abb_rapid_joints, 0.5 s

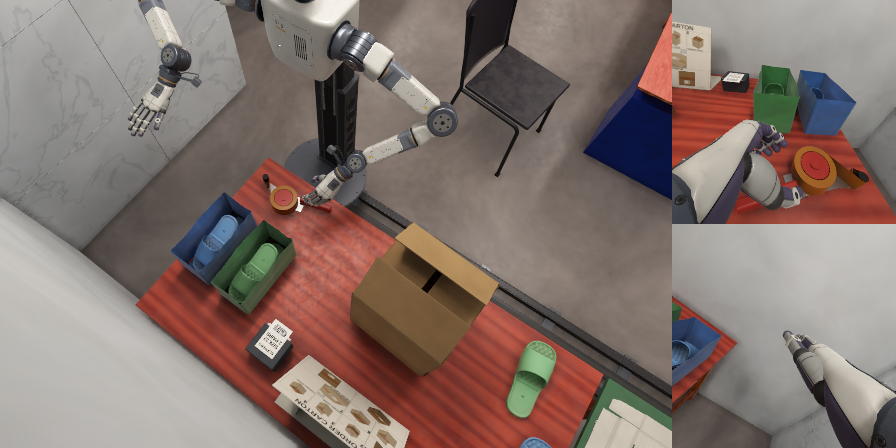R joints 110 59 -116 124 37 -59 84, 576 -224 406, 31 1 -95, 95 1 31, 29, tips 56 104 74, 27 143 97, 5 153 102, -18 145 97, -40 123 85. L joints -18 68 -30 120 -10 -15 118, 390 233 151, 16 -68 -72, -97 -23 0, 62, tips 15 -8 124, 21 -85 125, 5 -85 126, -12 -86 122, -28 -88 109. Torso joints 851. Base. Camera 1000 797 1718, -32 -23 -92, -58 82 -1
T_ROB_R: MoveAbsJ [110.1,59.1,-116.0,123.6,37.4,-59.0,84.0], vmax, fine, tool0;
T_ROB_R: g_MoveTo 29.4;
T_ROB_R: Set_thumb [56.0,103.9,74.4];
T_ROB_R: Set_index [26.6,143.4,96.6];
T_ROB_R: Set_middle [4.7,153.3,101.9];
T_ROB_R: Set_ring [-17.5,144.8,97.4];
T_ROB_R: Set_little [-39.8,122.6,84.8];
T_ROB_L: MoveAbsJ [-18.0,68.0,-30.4,119.5,-9.8,-15.0,117.8], vmax, fine, tool0;
T_ROB_L: g_MoveTo 61.7;
T_ROB_L: Set_thumb [15.3,-8.3,124.4];
T_ROB_L: Set_index [21.0,-85.1,125.4];
T_ROB_L: Set_middle [4.5,-84.9,125.5];
T_ROB_L: Set_ring [-12.3,-85.6,122.0];
T_ROB_L: Set_little [-27.5,-88.1,108.9];
Set_torso [850.8];
Set_base [0.0,0.0,0.0];

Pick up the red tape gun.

T_ROB_R: MoveAbsJ [110.1,59.2,-116.0,123.7,37.3,-59.0,84.0], vmax, fine, tool0;
T_ROB_R: g_MoveTo 29.6;
T_ROB_R: Set_thumb [56.0,104.1,74.5];
T_ROB_R: Set_index [26.6,143.5,96.2];
T_ROB_R: Set_middle [4.8,153.3,101.8];
T_ROB_R: Set_ring [-18.0,144.5,96.9];
T_ROB_R: Set_little [-39.6,123.5,84.3];
T_ROB_L: MoveAbsJ [-15.1,51.7,-34.2,103.0,-15.1,-8.9,110.6], vmax, fine, tool0;
T_ROB_L: g_MoveTo 61.8;
T_ROB_L: Set_thumb [15.3,-8.0,124.1];
T_ROB_L: Set_index [21.0,-85.0,125.5];
T_ROB_L: Set_middle [4.5,-85.1,125.6];
T_ROB_L: Set_ring [-12.3,-85.5,122.0];
T_ROB_L: Set_little [-27.5,-88.7,109.1];
